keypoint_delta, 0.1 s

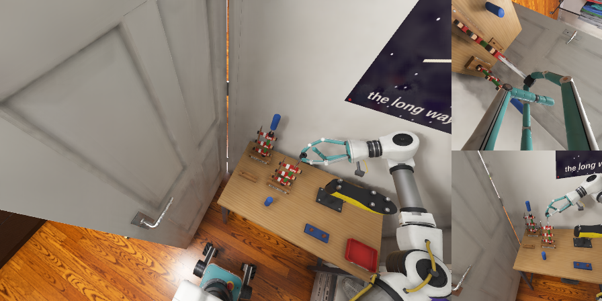R 317 648 353, -86 49 13, -48 -87 6, 46, tips 0 53 154, 16 8 200, -16 8 200. Base. Camera 987, -1 86 51, 100 1 0

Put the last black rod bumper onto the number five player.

R500507500493487500508512499t500500500i492499498m508499498
